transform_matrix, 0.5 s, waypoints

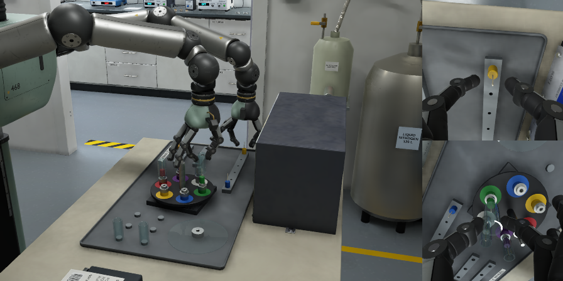R 651 9 147, -3 -1 -100, -75 -67 3, 18, tips 0 -19 145, 23 78 145, 0 17 146, -23 78 145. L 686 334 59, -1 0 -100, 100 5 -1, 30, tips 0 24 144, 23 -102 129, 0 -24 147, -23 -103 129. Base. Camera 1036 -1081 670, -29 88 -38, 95 31 0
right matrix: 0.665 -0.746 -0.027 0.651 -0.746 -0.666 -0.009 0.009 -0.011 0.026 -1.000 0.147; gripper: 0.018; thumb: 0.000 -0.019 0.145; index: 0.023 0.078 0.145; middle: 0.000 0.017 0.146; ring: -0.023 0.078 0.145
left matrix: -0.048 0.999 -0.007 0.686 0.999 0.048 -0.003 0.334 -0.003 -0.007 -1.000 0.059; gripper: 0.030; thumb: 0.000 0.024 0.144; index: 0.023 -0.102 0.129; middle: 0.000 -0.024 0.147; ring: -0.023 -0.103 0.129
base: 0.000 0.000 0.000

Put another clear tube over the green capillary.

right matrix: 0.666 -0.746 -0.026 0.652 -0.746 -0.666 -0.008 0.009 -0.011 0.025 -1.000 0.113; gripper: 0.003; thumb: 0.000 -0.011 0.142; middle: 0.000 0.003 0.141
left matrix: -0.048 0.999 -0.007 0.686 0.999 0.048 -0.003 0.334 -0.002 -0.007 -1.000 0.059; gripper: 0.031; thumb: 0.000 0.025 0.144; middle: 0.000 -0.024 0.146
